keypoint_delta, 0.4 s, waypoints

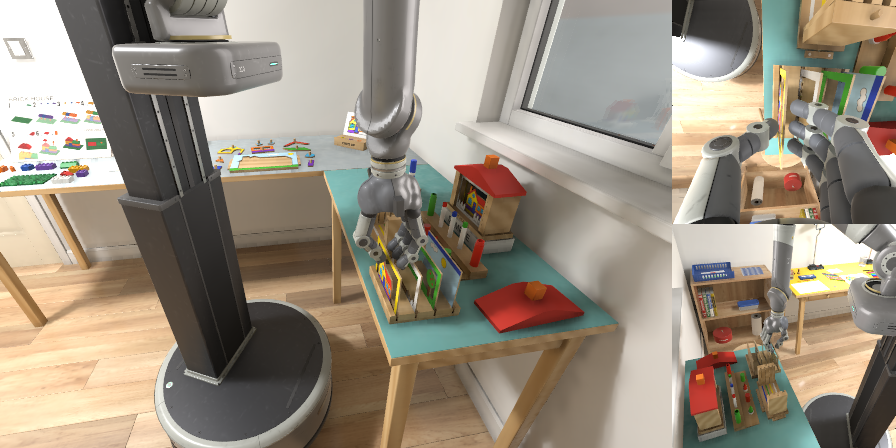R 107 379 517, 9 100 2, 98 -9 16, 13, tips 0 -19 176, 30 17 178, 0 17 178, -30 17 178. Base. Camera 500, 0 52 86, 100 0 0

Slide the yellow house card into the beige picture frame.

R500500500511498501489501498t500506500i500495500m500495500r500495500 B500500500
